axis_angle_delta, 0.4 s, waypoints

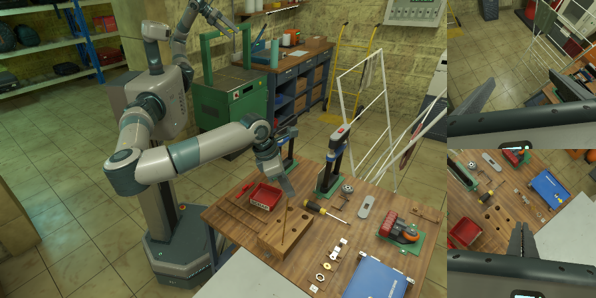R 662 -440 1137, 42 9 -90, 18 -98 -2, 3. L 301 527 1427, 74 14 -66, 46 -82 34, 128. Base. Camera 630 -1055 1709, -22 80 -56, 97 23 -7

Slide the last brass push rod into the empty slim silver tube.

right position: -1.2 11.5 10.9; rotation: -0.52 -0.85 -0.03 0.5; gripper: 0.1
left position: 0.0 0.1 0.0; rotation: -0.83 0.56 -0.04 0.1
base: 0.0 0.0 0.0
